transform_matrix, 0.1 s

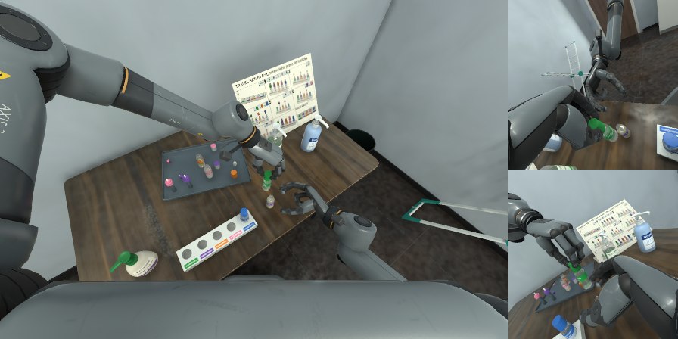R 380 -99 142, 9 91 -40, 100 -9 1, 55, tips 16 11 123, 27 82 125, 6 82 124, -13 40 67. L 445 -43 195, -2 0 -100, 20 98 0, 15, tips 17 -30 123, 25 -63 124, 6 -62 124, -14 -43 56. Base. Head 0 57. Camera 107 0 728, 55 0 -83, 0 -100 0
right matrix: 0.023 0.996 0.085 0.380 0.398 -0.088 0.913 -0.099 0.917 0.013 -0.399 0.142; gripper: 0.055; thumb: 0.016 0.011 0.123; index: 0.027 0.082 0.125; middle: 0.006 0.082 0.124; ring: -0.013 0.040 0.067
left matrix: -0.980 0.199 -0.015 0.445 0.199 0.980 0.003 -0.043 0.015 0.000 -1.000 0.195; gripper: 0.015; thumb: 0.017 -0.030 0.123; index: 0.025 -0.063 0.124; middle: 0.006 -0.062 0.124; ring: -0.014 -0.043 0.056
base: 0.000 0.000 0.000
head: -0.002 0.994

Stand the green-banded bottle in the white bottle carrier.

right matrix: 0.032 0.996 0.081 0.388 0.399 -0.087 0.913 -0.098 0.917 0.004 -0.400 0.138; ring: -0.013 0.040 0.066
left matrix: -0.980 0.198 -0.025 0.453 0.198 0.980 0.003 -0.043 0.026 -0.002 -1.000 0.190; gripper: 0.001; thumb: 0.018 -0.047 0.118; index: 0.024 -0.055 0.122; middle: 0.006 -0.053 0.120; ring: -0.013 -0.043 0.056
base: 0.001 0.000 0.004
head: -0.002 0.993
